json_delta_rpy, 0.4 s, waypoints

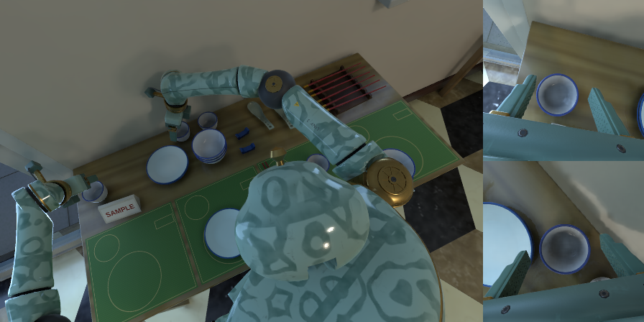R 742 -73 73, 22 19 -96, 64 -76 0, 94. L 767 275 109, 52 -20 -83, -35 -94 0, 71. Base. Camera 178 66 784, 37 -25 -89, -69 -71 -9

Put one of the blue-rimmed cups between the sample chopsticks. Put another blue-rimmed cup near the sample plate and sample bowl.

{"right": {"position": {"x": 0.2, "y": 0.1, "z": -31.7}, "rotation": {"roll": 0.2, "pitch": -0.2, "yaw": -0.4}}, "left": {"position": {"x": 1.5, "y": 1.4, "z": -29.7}, "rotation": {"roll": -0.5, "pitch": 0.4, "yaw": -0.7}, "grip": 0.85}}
